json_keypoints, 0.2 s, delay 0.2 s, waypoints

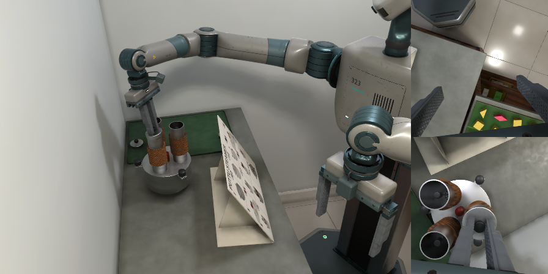R 630 -501 304, -6 12 -99, 90 43 0, 18. L 548 250 399, 0 0 -100, 0 100 0, 128. Base. Camera 1088 548 1050, -44 -69 -58, -82 57 -5
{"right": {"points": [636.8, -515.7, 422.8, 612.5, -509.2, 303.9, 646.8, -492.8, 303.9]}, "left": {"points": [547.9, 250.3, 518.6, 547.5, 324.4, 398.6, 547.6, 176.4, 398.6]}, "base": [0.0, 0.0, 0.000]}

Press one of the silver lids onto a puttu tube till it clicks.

{"right": {"points": [629.8, -503.8, 418.0, 619.0, -503.7, 298.0, 637.5, -494.9, 298.1]}, "left": {"points": [547.4, 250.2, 518.8, 547.2, 324.2, 398.8, 547.3, 176.2, 398.8]}, "base": [-0.2, -0.3, 0.000]}
